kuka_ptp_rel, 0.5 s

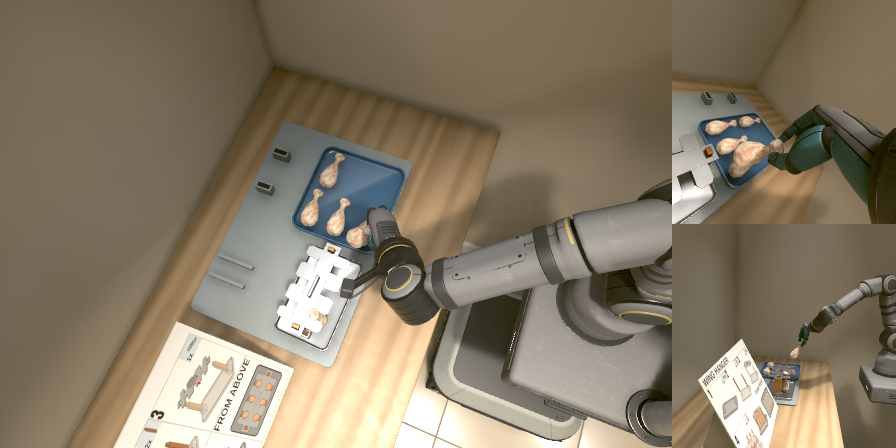R joints -7 11 21 111 119 -68 -53, 483 52 201, 26 -13 -96, 38 -90 23, 7, tips 12 26 104, 13 55 105, 5 37 57. Torso joints 576. Base. Camera 381 303 964, 20 -30 -93, -93 -37 -8

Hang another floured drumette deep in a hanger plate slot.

PTP_REL {A1 -7.03, A2 1.15, A3 3.54, A4 -4.57, A5 2.93, A6 -8.43, A7 23.11}
GRIP(0.0)
